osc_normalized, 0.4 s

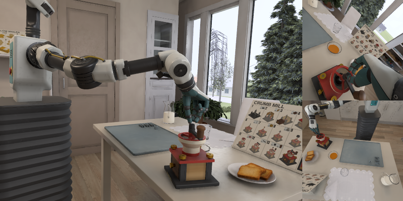R 409 -723 981, 4 0 -100, 100 5 4, 12, tips 15 33 125, 24 61 126, 6 59 126, -10 40 66, -21 39 60. Base. Camera -200 -1233 1143, 62 78 -12, 78 -62 3

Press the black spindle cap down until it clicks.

[-0.009, -0.002, -0.013, 0.000, 0.000, 0.000, 1.00, 0.001, 0.043, 0.001, 0.001, -0.046, 0.001, 0.000, -0.042, -0.001, 0.000, 0.000, 0.000, 0.000, 0.000, 0.000, 0.000, 0.000, 0.000]
